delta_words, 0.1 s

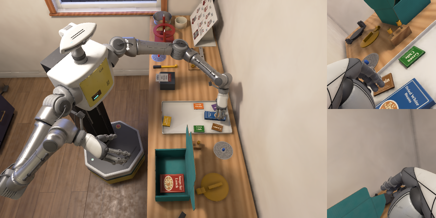R -176 861 393, 71 62 34, 52 -14 -84, 104, tips 9 -10 133, 25 112 135, 7 113 135, -11 113 131. L 360 1267 820, 3 100 -1, 10 1 99, 71, tips 11 -7 134, 25 -94 135, 6 -95 136, -11 -95 131. Base. Camera 2194, 0 83 55, 100 0 0

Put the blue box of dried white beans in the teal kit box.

R right 0 L left 1 down 22 away 1 open 1t500500500i500500500m500499500r500500500 B500500500
